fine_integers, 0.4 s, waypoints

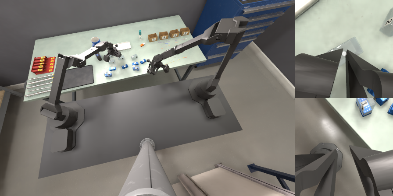R 325 -121 123, 21 43 -88, 92 -40 2, 20. L 605 97 48, 25 -35 -90, -80 -60 1, 6. Camera -152 -12 779, 35 -7 -93, -21 -98 0
32523,-12060,12345,-23594,-15472,-6112,2049,60543,9727,4795,25721,-12830,5822,587

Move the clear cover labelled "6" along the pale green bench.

32527,-12040,12331,-23592,-15474,-6107,2041,57440,9157,8449,25750,-12832,5916,86
